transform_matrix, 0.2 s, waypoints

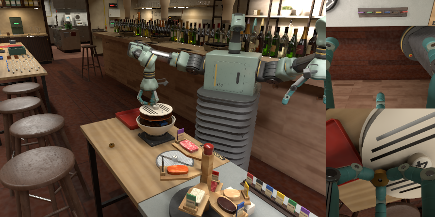R 348 -352 954, 0 0 -100, 99 14 0, 22, tips 0 -20 132, 16 9 132, -16 10 132. L 527 363 1141, 0 0 -100, 0 -100 0, 142, tips 0 82 147, 71 -41 147, -71 -41 147. Base. Camera 1375 259 1411, -82 -43 -37, -46 89 0
right matrix: -0.138 0.990 0.002 0.348 0.990 0.138 0.003 -0.352 0.002 0.002 -1.000 0.954; gripper: 0.022; thumb: 0.000 -0.020 0.132; index: 0.016 0.009 0.132; middle: -0.016 0.010 0.132
left matrix: 1.000 0.001 -0.001 0.527 0.001 -1.000 -0.001 0.363 -0.001 0.001 -1.000 1.141; gripper: 0.142; thumb: 0.000 0.082 0.147; index: 0.071 -0.041 0.147; middle: -0.071 -0.041 0.147
base: 0.000 0.000 0.000

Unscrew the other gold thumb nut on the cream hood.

right matrix: -0.042 0.999 0.001 0.348 0.999 0.042 0.003 -0.353 0.003 0.001 -1.000 0.957; gripper: 0.023; thumb: 0.000 -0.021 0.132; index: 0.018 0.010 0.132; middle: -0.017 0.010 0.132
left matrix: 1.000 0.001 -0.001 0.527 0.001 -1.000 -0.002 0.363 -0.001 0.002 -1.000 1.141
